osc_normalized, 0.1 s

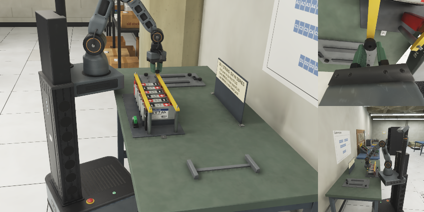R 345 -165 142, 0 -1 -100, -100 5 0, 28. Base. Camera -576 -1650 739, 49 76 -42, 85 -52 4

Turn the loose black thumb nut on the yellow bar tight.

[-0.021, -0.051, -0.005, 0.000, 0.000, 0.000, 0.40, 0.001, 0.000, 0.001]
